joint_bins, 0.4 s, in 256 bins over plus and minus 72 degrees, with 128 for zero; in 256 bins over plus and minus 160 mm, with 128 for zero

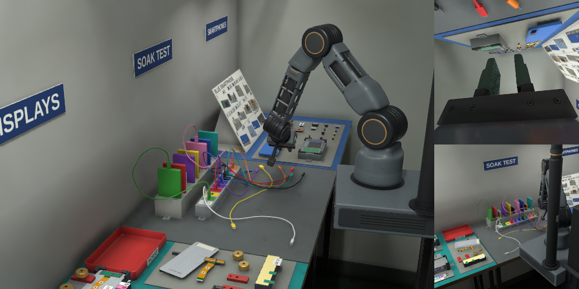R joints 28 37 123 -92 47 -27, 367 -317 98, -10 -77 -63, 99 -13 0, 26. Torso joints 576. Base. Camera 199 1641 802, 20 -92 -34, -98 -21 0

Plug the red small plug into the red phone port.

128 150 128 106 147 160 70 128 128 128 128
